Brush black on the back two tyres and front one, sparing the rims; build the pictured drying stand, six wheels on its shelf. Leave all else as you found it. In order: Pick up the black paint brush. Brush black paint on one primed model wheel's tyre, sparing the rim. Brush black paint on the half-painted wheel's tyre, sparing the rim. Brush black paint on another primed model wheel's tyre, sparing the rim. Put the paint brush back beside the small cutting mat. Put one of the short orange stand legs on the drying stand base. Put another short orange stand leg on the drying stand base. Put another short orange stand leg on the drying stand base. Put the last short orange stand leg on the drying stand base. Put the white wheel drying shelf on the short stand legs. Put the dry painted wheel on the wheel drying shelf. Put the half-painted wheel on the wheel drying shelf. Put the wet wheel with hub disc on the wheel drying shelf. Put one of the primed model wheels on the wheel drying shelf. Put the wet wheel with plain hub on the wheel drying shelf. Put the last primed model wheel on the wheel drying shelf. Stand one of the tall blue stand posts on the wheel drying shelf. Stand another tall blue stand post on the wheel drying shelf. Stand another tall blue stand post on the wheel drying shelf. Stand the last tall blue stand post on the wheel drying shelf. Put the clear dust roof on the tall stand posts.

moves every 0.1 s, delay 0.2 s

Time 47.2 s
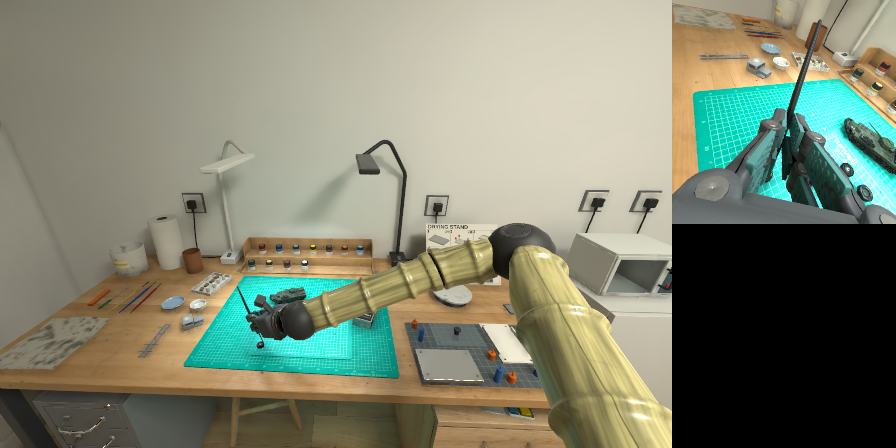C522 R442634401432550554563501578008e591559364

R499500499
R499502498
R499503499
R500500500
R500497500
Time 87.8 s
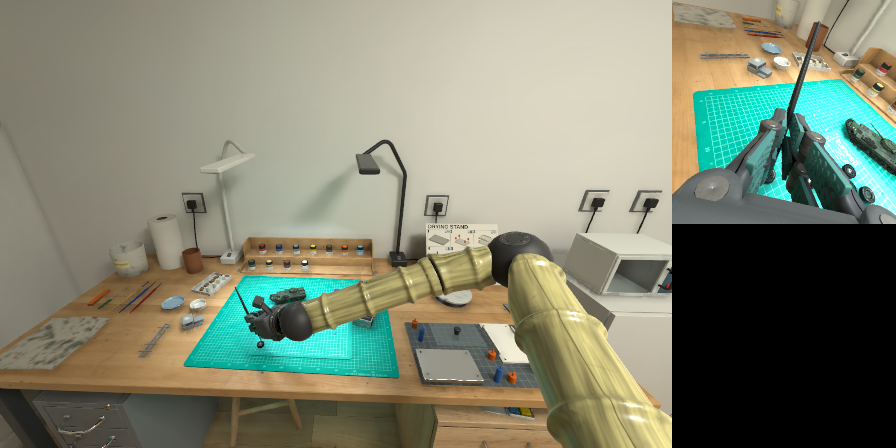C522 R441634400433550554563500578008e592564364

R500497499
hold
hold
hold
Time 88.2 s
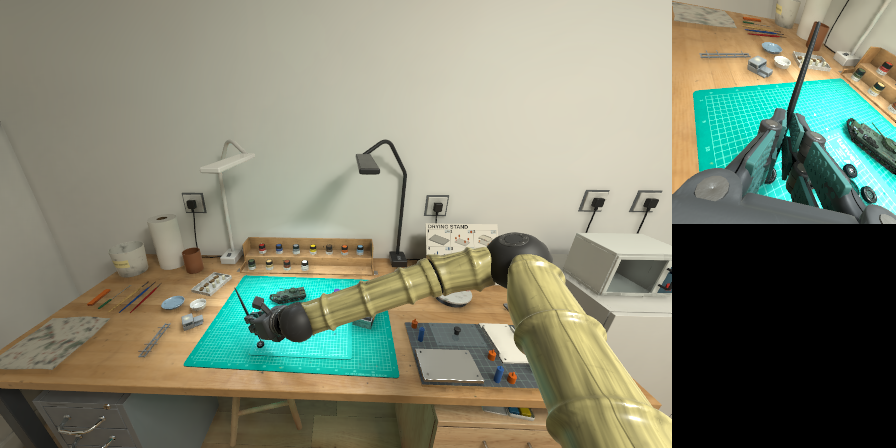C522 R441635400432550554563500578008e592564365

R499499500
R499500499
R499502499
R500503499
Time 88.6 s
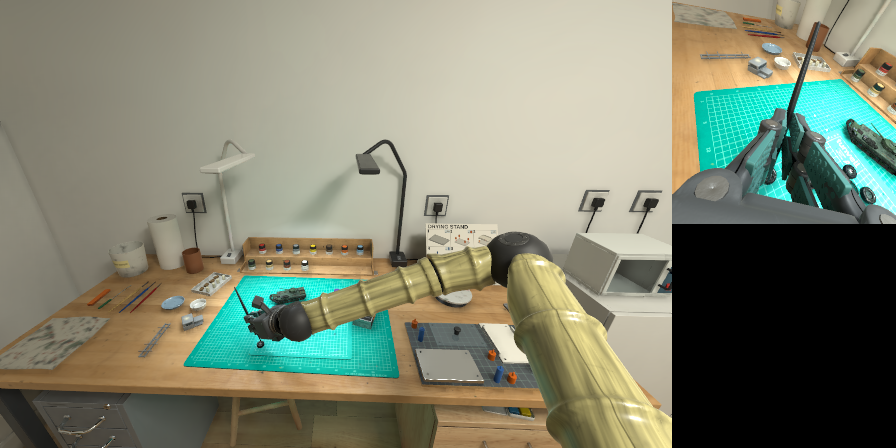C522 R441634400433550554563500578008e592564365

R500500500
R500497500
R499497500
hold
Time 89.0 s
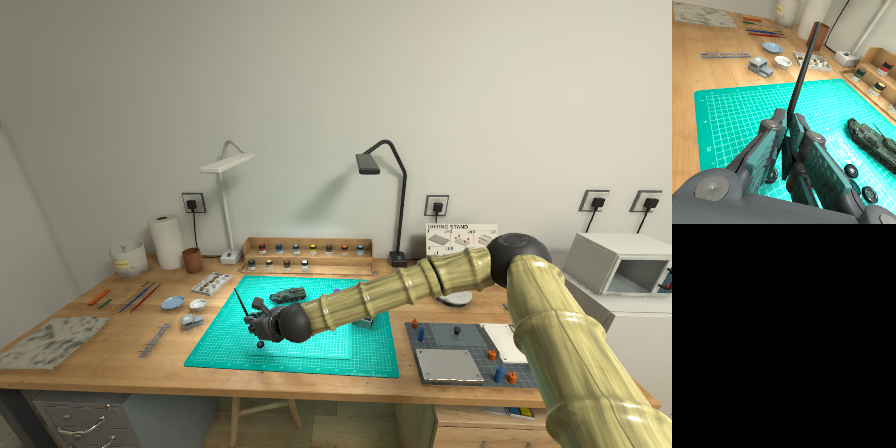C522 R441635400433550554563500578008e592564365

hold
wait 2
R501500500
R501502500
R500503499
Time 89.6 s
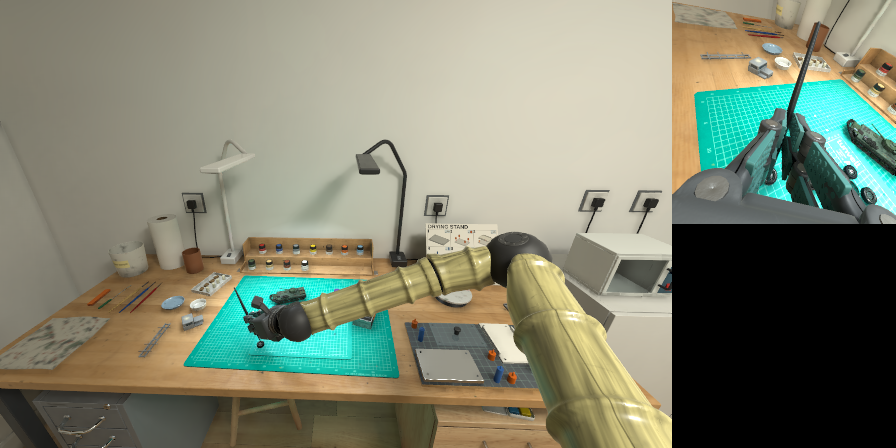C522 R441634400433550554563500578008e592564365

R499501499
R500497500
hold
R500498500
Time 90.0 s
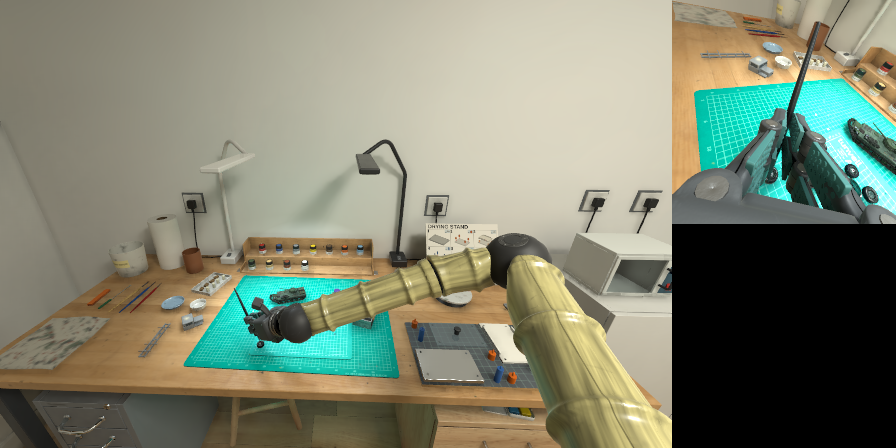C522 R441635400432550554563500578008e592565365

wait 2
R500500500
R500501501
R500503501
R500503500
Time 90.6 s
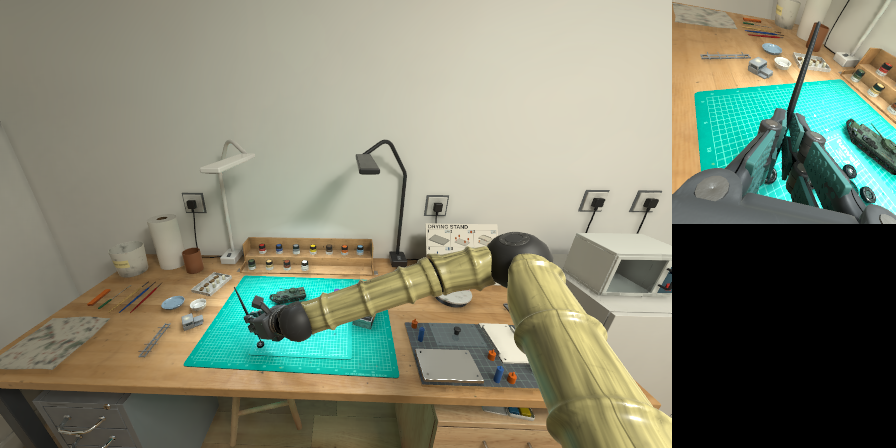C522 R441634400433550554563500578008e592564365

R500500500
R500497500
R500497500
hold
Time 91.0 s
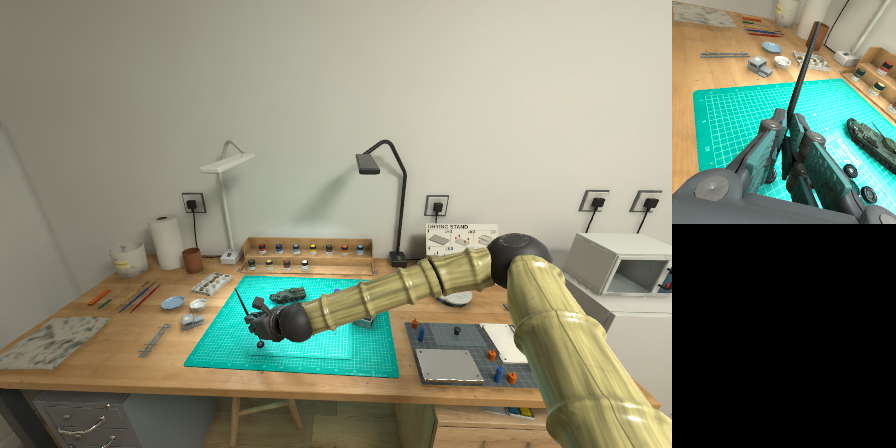C522 R441635400433550554563500578008e592565365

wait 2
R500500501
R500502501
R500503500
R500500500
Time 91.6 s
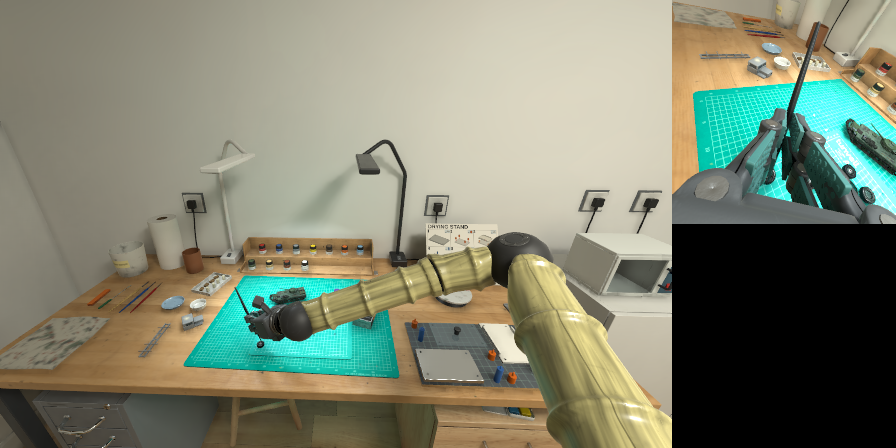C522 R441634401433550554563500578008e592564365

R500497500
R500497499
hold
hold
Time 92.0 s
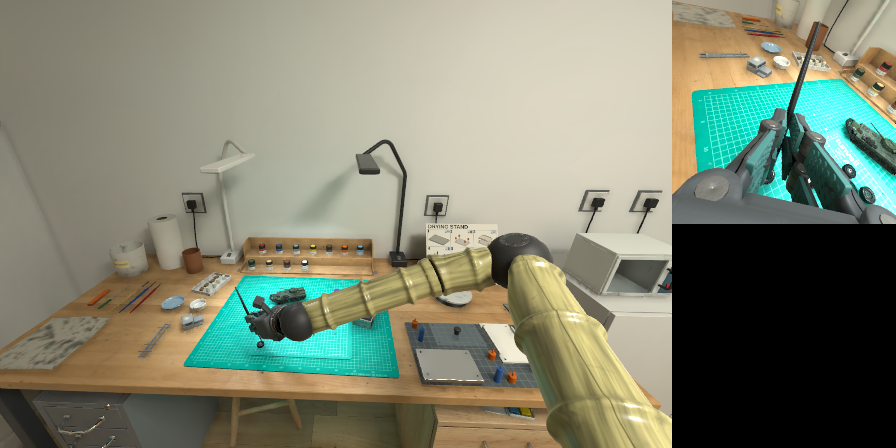C522 R441635401433550554563500578008e592564364

hold
R500499504
R500498507
R500499505
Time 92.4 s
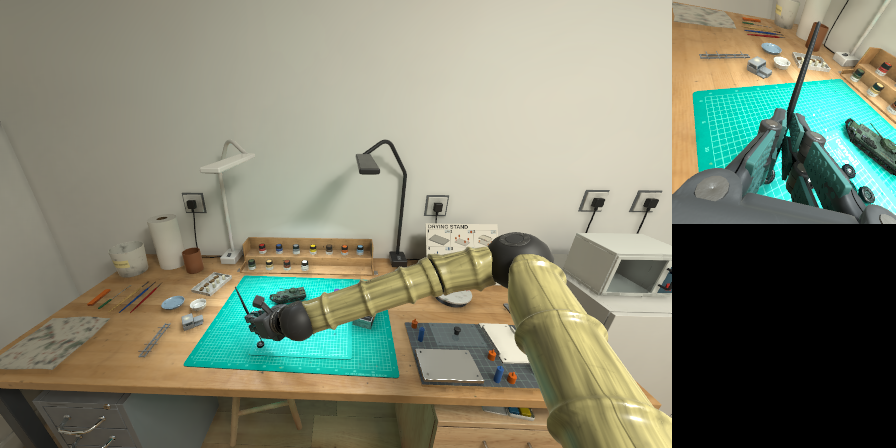C522 R441634401433550554563500578008e592564364

R500501501
R500504500
R500504500e498501501
R500500500e499496500
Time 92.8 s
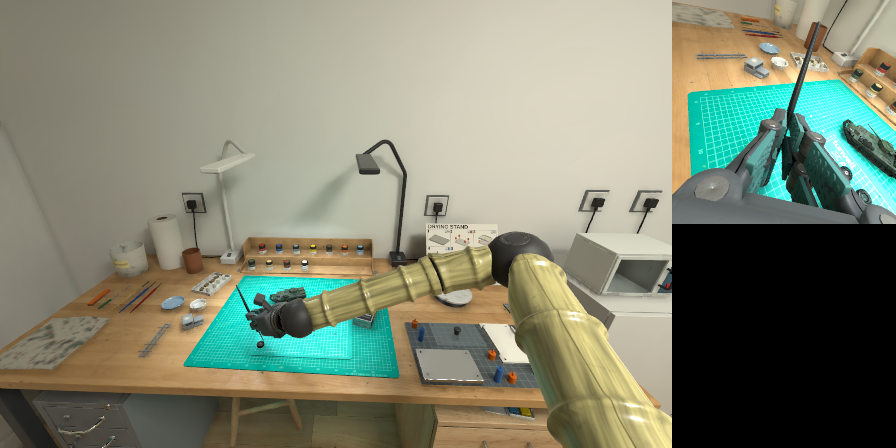C522 R441634403432550554563500578008e592564364

R499496499
hold
R500499500
R500500500
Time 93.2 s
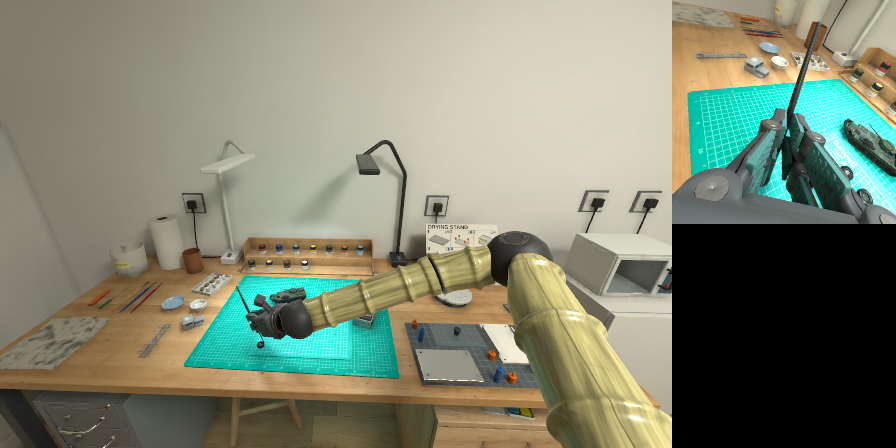C522 R441635403432550554563500578008e592563365

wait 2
R499500501
hold
R499502500
R500503500
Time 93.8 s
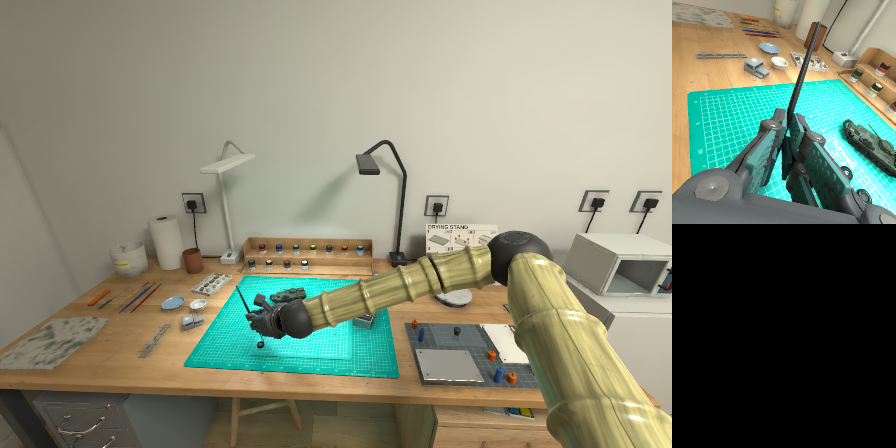C522 R441635403433550554563500578008e592563364

R500500500
R500497500
R499497500
hold
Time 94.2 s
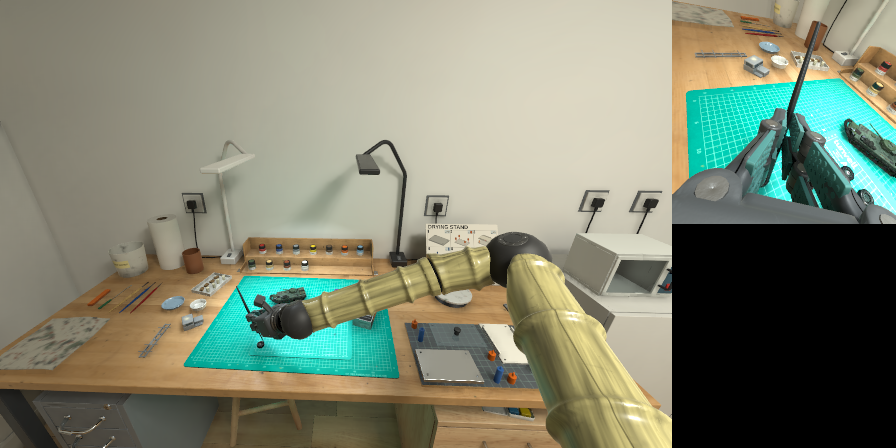C522 R441635403433550554563500578008e592564364

R500500500
hold
hold
R500500498
R501500497
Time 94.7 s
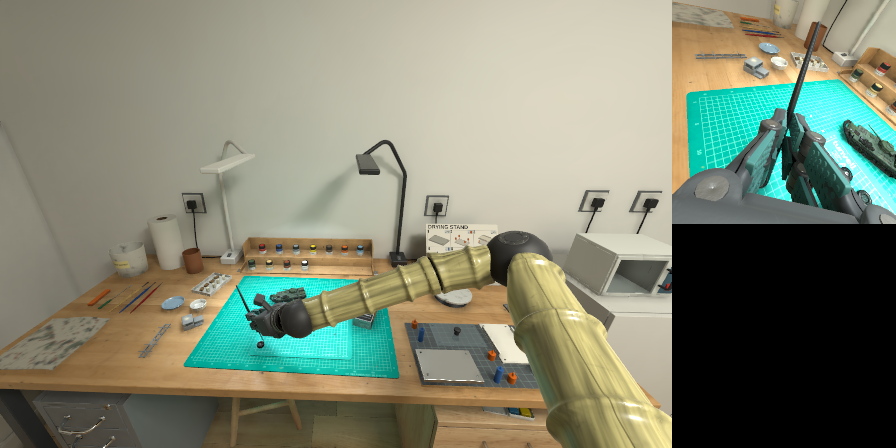C522 R441635403433550554563500578008e592563365

R501502498
R500503499
R500500499
R500496499
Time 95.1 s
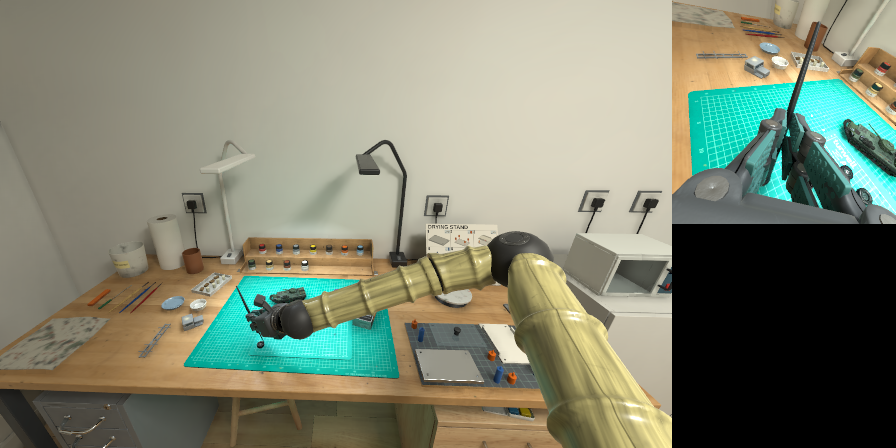C522 R441635402433550554563500578008e592564364

hold
hold
hold
hold
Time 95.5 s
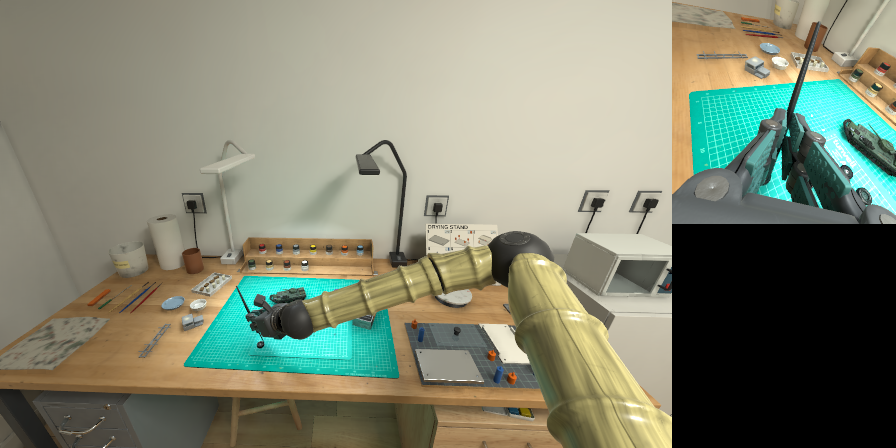C522 R442634402433550554563500578008e592563364

R500500498
R500502498
R499504499
R499501500
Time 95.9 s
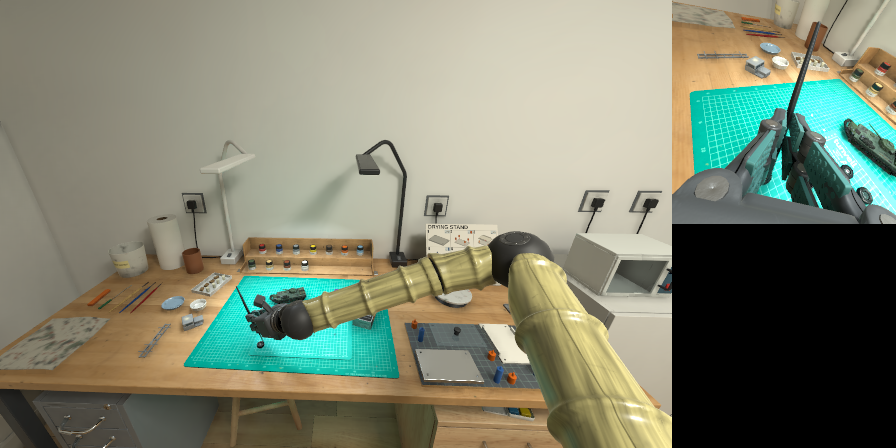C522 R442635402433550554563500578008e592563364

R500497500
R500496500
hold
hold
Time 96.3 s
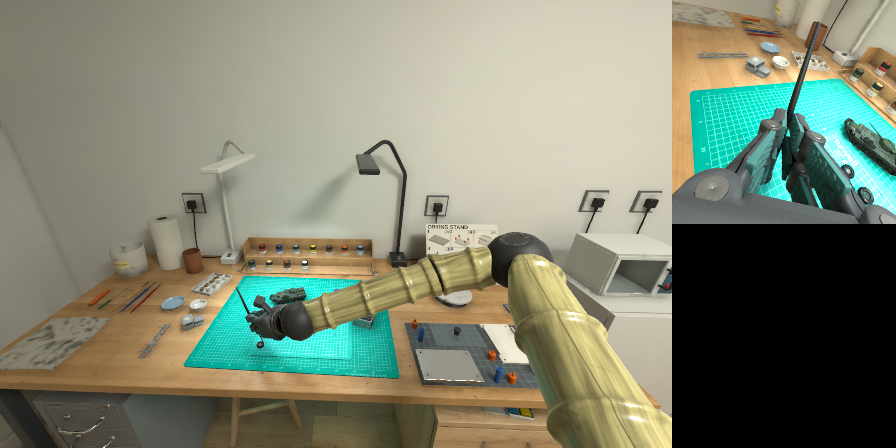C522 R442635402433550554563500578008e592564364

R499500501
R499500501
R499502501
R500504500
R500501500
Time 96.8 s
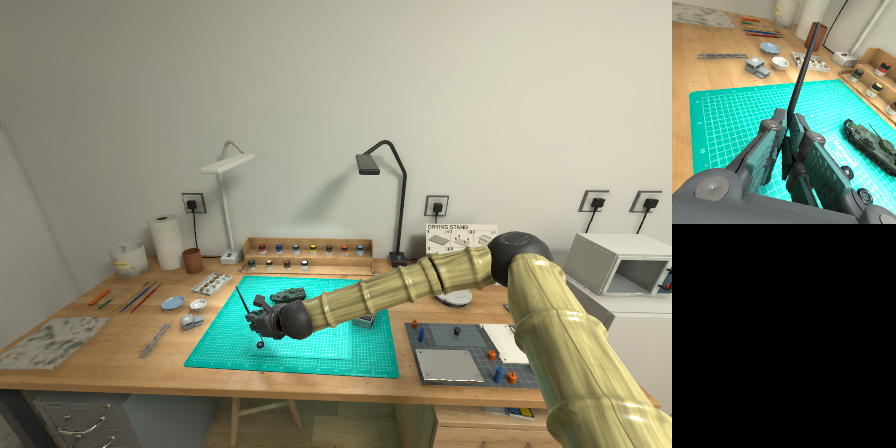C522 R441635402433550554563500578008e592564364

R500496500
hold
hold
hold
